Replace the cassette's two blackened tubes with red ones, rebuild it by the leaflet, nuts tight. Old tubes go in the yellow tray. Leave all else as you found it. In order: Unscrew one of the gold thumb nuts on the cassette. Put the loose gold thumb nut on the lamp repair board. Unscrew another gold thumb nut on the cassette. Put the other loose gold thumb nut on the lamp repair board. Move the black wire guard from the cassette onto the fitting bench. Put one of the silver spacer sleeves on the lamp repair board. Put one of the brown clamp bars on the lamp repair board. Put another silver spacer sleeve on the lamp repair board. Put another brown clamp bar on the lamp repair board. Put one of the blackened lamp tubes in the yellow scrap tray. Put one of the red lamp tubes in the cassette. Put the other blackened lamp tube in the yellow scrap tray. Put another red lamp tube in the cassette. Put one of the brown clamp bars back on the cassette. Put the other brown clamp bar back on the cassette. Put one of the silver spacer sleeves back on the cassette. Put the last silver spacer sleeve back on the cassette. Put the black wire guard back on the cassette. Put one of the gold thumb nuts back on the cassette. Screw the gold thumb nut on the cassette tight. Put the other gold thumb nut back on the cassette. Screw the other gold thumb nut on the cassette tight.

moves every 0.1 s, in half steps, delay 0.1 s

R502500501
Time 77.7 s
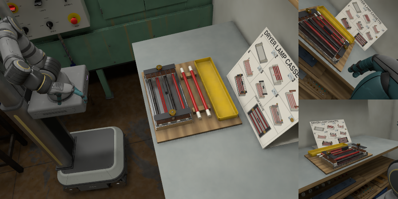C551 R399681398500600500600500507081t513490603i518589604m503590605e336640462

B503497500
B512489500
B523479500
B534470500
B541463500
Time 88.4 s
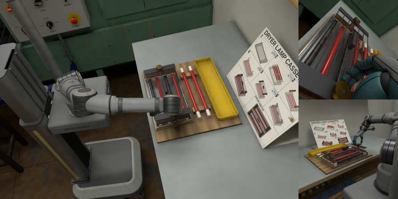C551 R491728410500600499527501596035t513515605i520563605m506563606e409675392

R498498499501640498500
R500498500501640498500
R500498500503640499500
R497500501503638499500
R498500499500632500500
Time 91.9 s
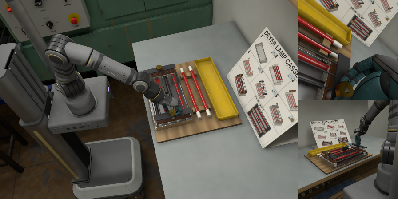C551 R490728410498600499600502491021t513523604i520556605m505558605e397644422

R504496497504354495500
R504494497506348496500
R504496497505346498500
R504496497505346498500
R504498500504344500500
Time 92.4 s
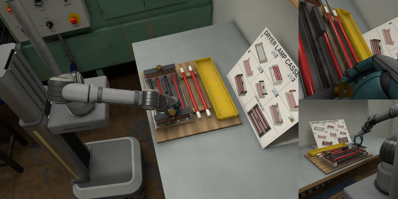C551 R490728410499600498569502572022t514521605i520555605m505556605e397662396

R503500499504350500500
R502500501504370502500
R502500501503398504500t498511497i500496499m500496499
R501500503501434503500t499503500i500498500m500499500
R501500503501462503500t500499500i499500500m500501500
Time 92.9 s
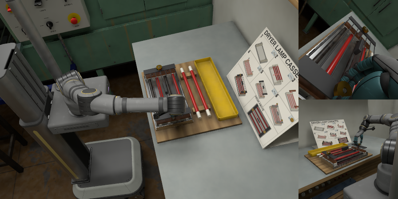C551 R491728409501600500484500599023t516521605i520557605m506557605e420682396

Rt499498500i499501500
Rt499498500i500502500m500502500
Rt499498500i500502500m500503500
Rt498495500i500505500m500505500
Rt497496499
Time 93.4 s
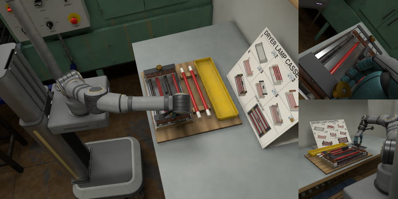C551 R491728410500600500477500597029t516518605i520559605m506559605e423683397

Rt497498499
R500500500500506500500
R500500500500526500500
R500500500500552500500
R500498500500586500500
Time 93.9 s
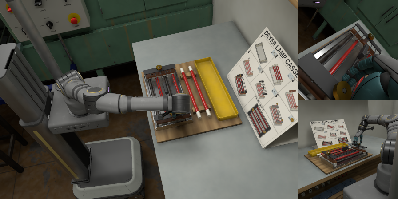C551 R491728410500600500487500599035t513515604i520563605m506563605e420681396

R500498500500612500500e396442462
R499498502500630500500
R499498502500636500500
R499498502501638498500
R497498501501640498500
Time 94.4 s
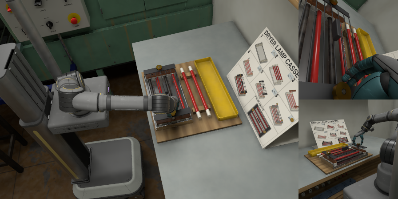C551 R491728410499600499556501583035t513515604i520563605m506563605e404671392

R497498501503640499500
R498500499501638498500
R498500499500630500500
R499498497498620499500
R501492498499612497500
